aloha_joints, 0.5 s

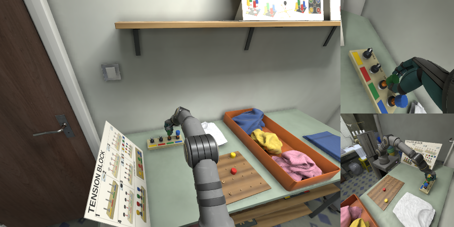R joints 6 47 -5 64 30 38 -43, 668 -37 901, 0 0 -100, 96 27 0, 21, tips 12 22 104, 20 56 105, 5 56 106. Torso joints 490. Base. Camera 26 135 1482, 80 -22 -56, -27 -96 0
[0.097, 0.813, -0.095, 1.123, 0.526, 0.661, -0.749, 0.26, 0.012, 0.022, 0.104, 0.020, 0.056, 0.105, 0.005, 0.056, 0.106, 0.490, 0.000, 0.000, 0.000]

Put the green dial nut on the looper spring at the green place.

[0.100, 0.821, -0.093, 1.121, 0.528, 0.657, -0.753, 0.08, 0.013, 0.032, 0.102, 0.019, 0.051, 0.104, 0.005, 0.049, 0.103, 0.490, 0.000, 0.000, 0.000]
